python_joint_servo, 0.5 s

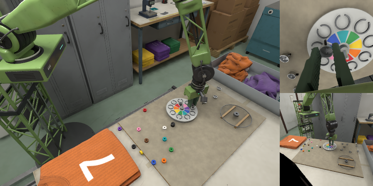R joints 11 62 96 0 23 58, 893 -163 67, 0 0 -100, -93 -36 0, 23. Torso joints 849. Base. Camera 580 -760 741, 4 73 -68, 100 -6 -1
arm.servo_j([0.193, 1.077, 1.672, -0.002, 0.393, 1.013])
arm.gripper.move(0.023)
torso.move(0.849)
base.move(0.000, 0.000, 0.000)

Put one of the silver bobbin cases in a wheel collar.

arm.servo_j([0.251, 1.080, 1.708, 0.004, 0.353, 0.935])
arm.gripper.move(0.017)
